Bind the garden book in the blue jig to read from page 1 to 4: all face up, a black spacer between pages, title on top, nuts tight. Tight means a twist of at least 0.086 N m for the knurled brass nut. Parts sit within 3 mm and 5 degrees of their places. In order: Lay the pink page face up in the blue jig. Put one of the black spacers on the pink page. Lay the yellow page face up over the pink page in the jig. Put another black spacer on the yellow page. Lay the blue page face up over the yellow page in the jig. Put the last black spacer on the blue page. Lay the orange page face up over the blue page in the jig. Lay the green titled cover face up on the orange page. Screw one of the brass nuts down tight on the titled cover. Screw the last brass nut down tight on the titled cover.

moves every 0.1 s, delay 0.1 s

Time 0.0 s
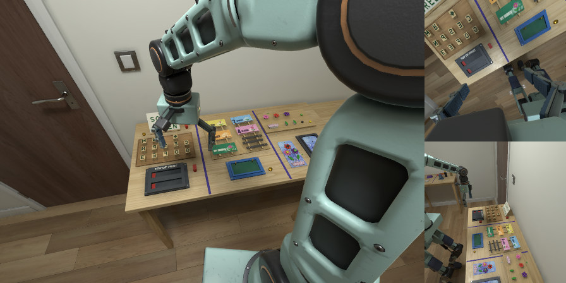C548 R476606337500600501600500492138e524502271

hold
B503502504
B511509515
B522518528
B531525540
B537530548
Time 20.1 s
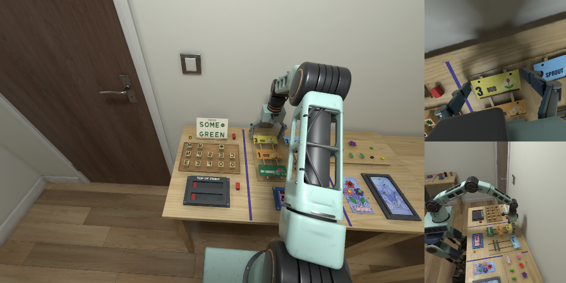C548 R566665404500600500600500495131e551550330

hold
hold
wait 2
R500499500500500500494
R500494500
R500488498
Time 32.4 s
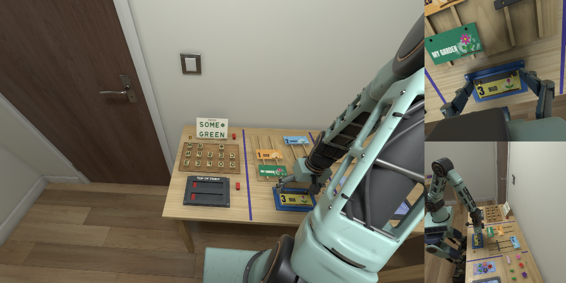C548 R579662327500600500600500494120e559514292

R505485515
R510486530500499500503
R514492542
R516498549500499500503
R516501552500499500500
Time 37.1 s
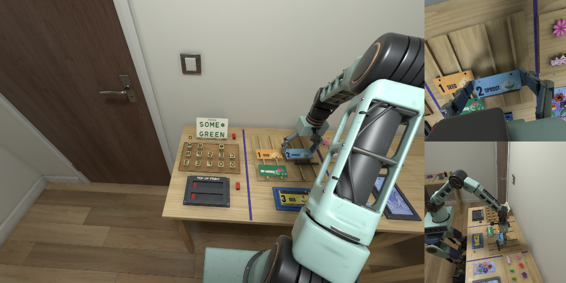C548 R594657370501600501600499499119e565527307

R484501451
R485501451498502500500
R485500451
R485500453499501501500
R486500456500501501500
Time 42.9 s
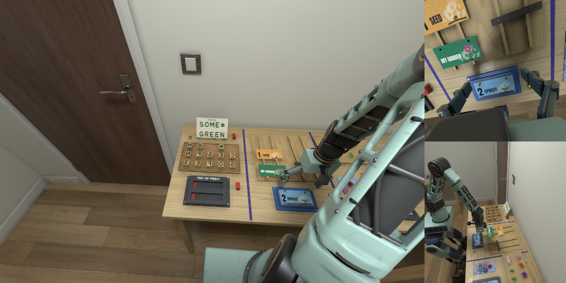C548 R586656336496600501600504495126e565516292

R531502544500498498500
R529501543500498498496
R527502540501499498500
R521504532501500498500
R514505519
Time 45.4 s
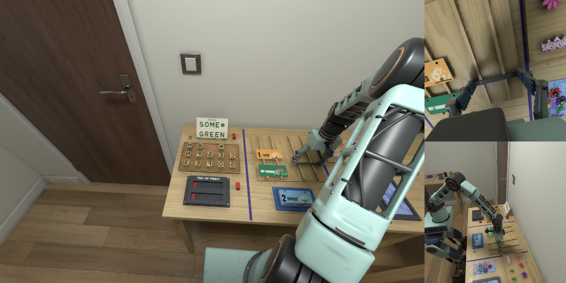C548 R605664362500600500600500498109e573533307

R500499500500500500494
R500495500
R499489499
R494483492
R488480483500501500500
R481487473
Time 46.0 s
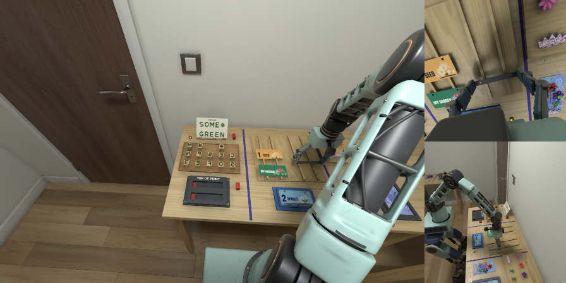C548 R602657359500600501600500498109e570527303

R475495465499501500500
R472500461499501500500
R472501461499501500500
R473501462499501501500
R474501464499501501500
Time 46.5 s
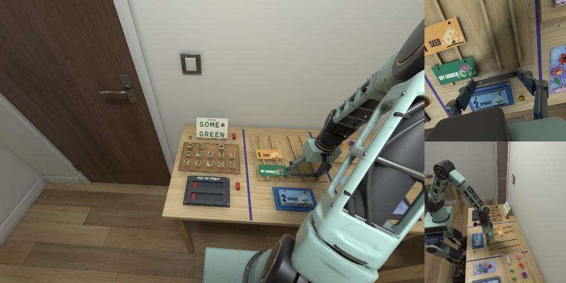C548 R587656337500600501600500495109e562516293

R479501470
R484503478500501500500
R490506486
R495507492
R498505497
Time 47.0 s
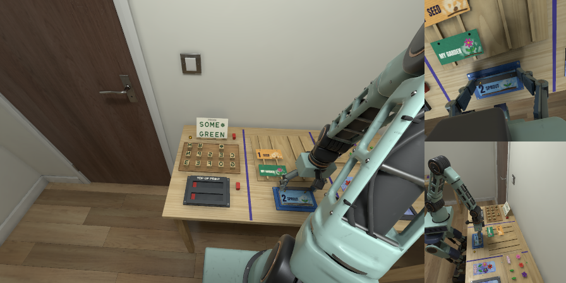C548 R580658328500600501600500494109e558512289

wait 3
R500500500
R499501499
R498503499
R499504499
R500504499
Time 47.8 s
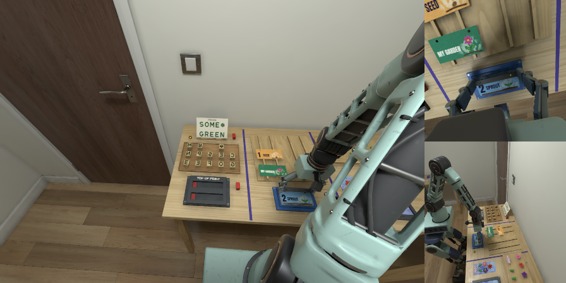C548 R580660328500600501600500494109e559513290

R500504500
R500505500
R500505500
R500504500
hold
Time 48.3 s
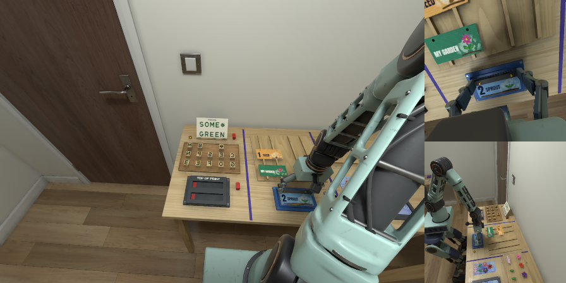C548 R580662327500600500600500494109e560514291

hold
hold
R500501500500500500510
R500500501
R500494501
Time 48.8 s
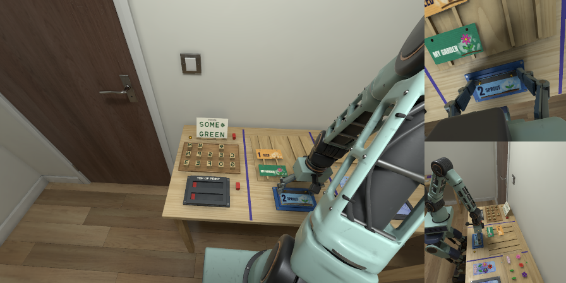C548 R580662327501600500600500494120e560514292

R499487503
R495486515
R491488531499500501505
R488494542499499501500
R487499547500499500500
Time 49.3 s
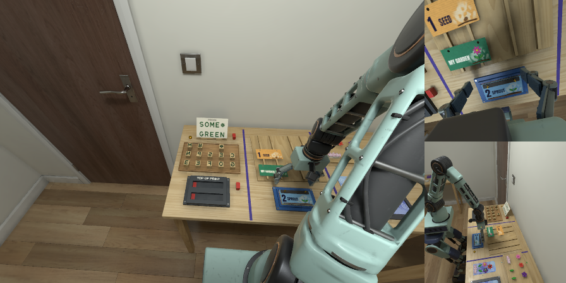C548 R575656342500600500600500495125e556514294

R486501550
R486501551500499500505
R486501551
R486501550501499500503
R487502547
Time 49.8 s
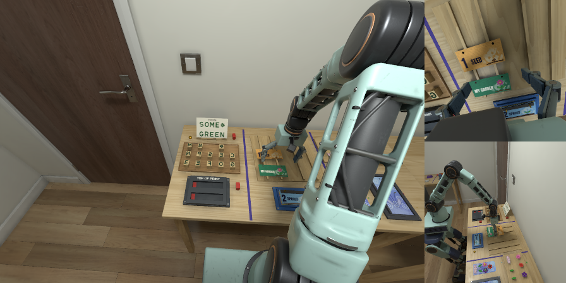C548 R569657367500600499600500496132e553523308

R489502541501499500500
R492504530501499500500
R496505517
R499503506
R500501502
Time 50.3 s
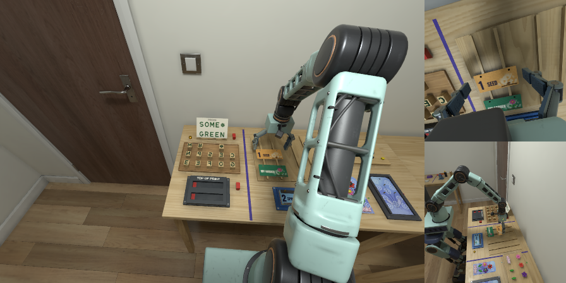C548 R565659381500600500600500498132e552531316

hold
hold
R500502500
R500505500
R500510500
R500513500
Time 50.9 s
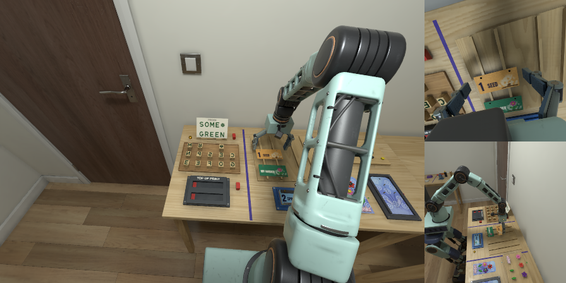C548 R565660381500600500600500498132e552532317

R500511501
R500507501
R500504500
hold
hold
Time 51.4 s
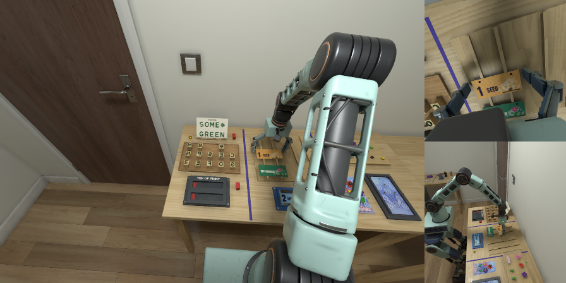C548 R565665381500600500600500498132e552534319

R500500500500500500482
hold
hold
hold
R500499500
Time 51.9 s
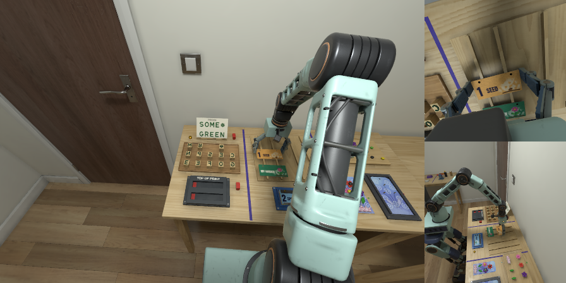C548 R565665381500600500600500498119e552534319

R500494500
R500488498500500500494
R503482489
R506480478
R510487465
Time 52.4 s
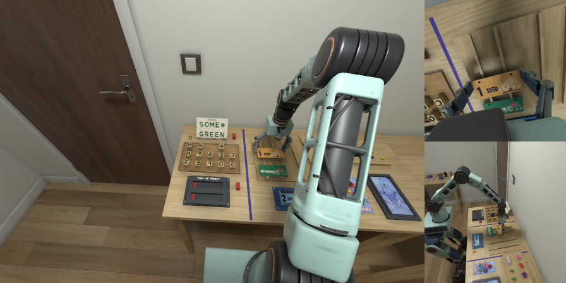C548 R566659378500600500600500498119e552527313

R512496456
R514500452500501500500
R514500452499502500500
R514500452
R513501452499501500500
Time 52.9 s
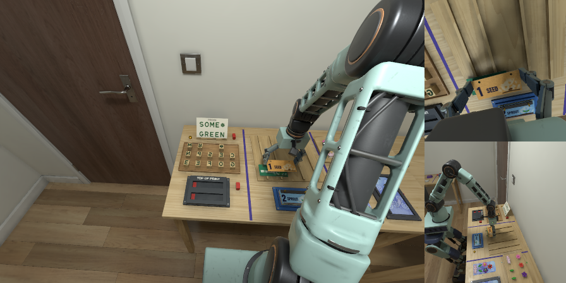C548 R572657354500600501600500496119e555517300

R513501453
R512500456
R510501463499501500500
R508502472
R505506482
